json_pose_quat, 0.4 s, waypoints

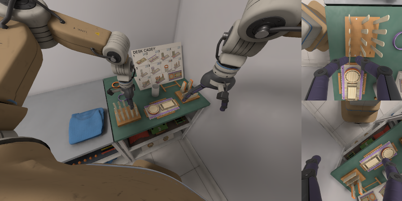R 399 -94 267, 0 0 -100, 0 100 0, 126, tips 0 -74 146, 0 74 147. L 375 241 145, -4 2 -100, 71 70 -1, 13, tips 0 15 146, 0 -14 146. Base. Head 19 50. Camera 94 26 587, 61 21 -77, 32 -95 0
{"right": {"position": [0.399, -0.094, 0.267], "rotation": [0.001, 0.000, -1.000, 0.002], "gripper": 0.126, "thumb": [0.000, -0.074, 0.146], "index": [0.000, 0.074, 0.147]}, "left": {"position": [0.375, 0.241, 0.145], "rotation": [0.021, -0.387, -0.922, -0.004], "gripper": 0.013, "thumb": [0.000, 0.015, 0.146], "index": [0.000, -0.014, 0.146]}, "base": [0.000, 0.000, 0.000], "head": [0.326, 0.872]}

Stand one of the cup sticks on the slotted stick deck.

{"right": {"rotation": [0.002, 0.000, -1.000, 0.001]}, "left": {"position": [0.386, 0.217, 0.116], "rotation": [0.000, -0.413, -0.911, -0.001], "gripper": 0.012, "index": [0.000, -0.014, 0.147]}, "head": [0.328, 0.873]}
